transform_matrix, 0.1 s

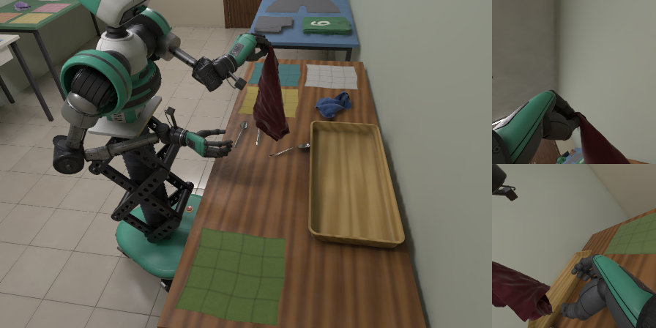R 392 -118 980, 87 48 -9, 48 -88 1, 60, tips 15 10 125, 21 84 125, 4 84 125, -13 84 122, -27 87 110. L 526 -10 1253, 58 72 -39, -26 -30 -92, 0, tips 18 -51 120, 16 -61 126, 4 -49 123, -13 -49 122, -27 -51 110. Base. Camera 626 -1031 1680, -13 74 -66, 99 15 -3
right matrix: 0.076 0.480 0.874 0.392 0.047 -0.877 0.477 -0.118 0.996 0.005 -0.089 0.980; gripper: 0.060; thumb: 0.015 0.010 0.125; index: 0.021 0.084 0.125; middle: 0.004 0.084 0.125; ring: -0.013 0.084 0.122; little: -0.027 0.087 0.110
left matrix: 0.776 -0.260 0.575 0.526 -0.631 -0.297 0.717 -0.010 -0.016 -0.919 -0.394 1.253; gripper: 0.000; thumb: 0.018 -0.051 0.120; index: 0.016 -0.061 0.126; middle: 0.004 -0.049 0.123; ring: -0.013 -0.049 0.122; little: -0.027 -0.051 0.110
base: 0.000 0.000 0.000

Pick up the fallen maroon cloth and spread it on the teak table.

right matrix: 0.074 0.456 0.887 0.393 0.037 -0.890 0.455 -0.098 0.997 -0.001 -0.083 0.979; middle: 0.004 0.085 0.125; little: -0.027 0.086 0.110
left matrix: 0.828 -0.223 0.515 0.531 -0.561 -0.313 0.767 -0.003 -0.010 -0.923 -0.384 1.253; thumb: 0.019 -0.070 0.109; index: 0.019 -0.038 0.117; middle: 0.004 -0.045 0.121
